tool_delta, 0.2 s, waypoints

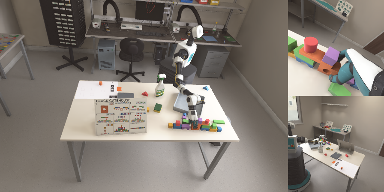R 560 1199 1116, 18 98 -7, -3 -7 -100, 51, tips 15 13 124, 24 80 125, 6 80 125, -10 39 64, -21 39 58. Base. Camera 1256, 6 63 77, 100 -10 0

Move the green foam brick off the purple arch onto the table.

R503502480500498498501t500500500i500500500m500500500r500501501l500500500 B500500500
